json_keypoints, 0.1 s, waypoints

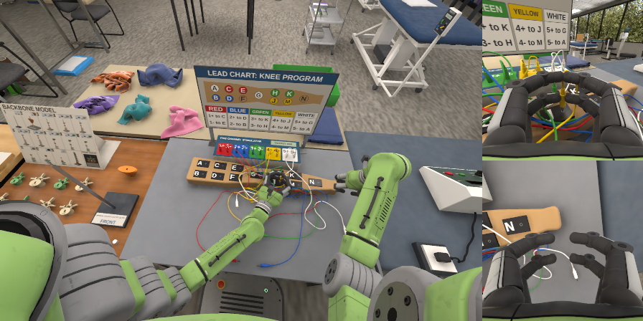R 490 -364 870, 25 -4 -97, -18 -98 0, 19, tips 18 -18 131, 18 18 131, -18 18 130, -18 -18 131. L 525 -115 864, 90 -43 0, -43 -90 0, 0, tips 18 6 132, 18 -5 133, -18 -9 131, -18 11 131. Base. Camera 104 7 1545, 57 6 -82, 11 -99 0
{"right": {"points": [459.7, -359.0, 985.5, 493.7, -345.0, 869.6, 486.7, -383.7, 869.5], "thumb": [18.4, -17.7, 130.6], "index": [18.4, 17.6, 130.6], "middle": [-18.4, 18.1, 130.4], "ring": [-18.4, -17.8, 130.7]}, "left": {"points": [416.6, -63.7, 864.0, 520.9, -123.9, 863.7, 529.4, -105.8, 863.8], "thumb": [18.2, 6.5, 132.4], "index": [18.4, -5.1, 132.7], "middle": [-18.4, -9.1, 130.9], "ring": [-18.4, 11.0, 130.7]}, "base": [0.0, 0.0, 0.000]}

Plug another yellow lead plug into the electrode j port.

{"right": {"points": [460.1, -358.6, 985.9, 493.3, -344.8, 869.7, 486.8, -383.2, 869.8], "thumb": [18.4, -18.1, 130.6], "index": [18.4, 18.0, 130.5], "middle": [-18.4, 18.4, 130.8], "ring": [-18.4, -18.2, 130.2]}, "left": {"points": [417.5, -62.8, 860.6, 521.1, -124.2, 860.3, 530.1, -105.6, 860.3], "thumb": [18.2, -4.8, 124.2], "index": [18.4, 12.0, 120.4], "middle": [-18.4, 5.3, 122.3], "ring": [-18.4, -3.2, 122.3]}, "base": [0.0, -0.1, 0.000]}
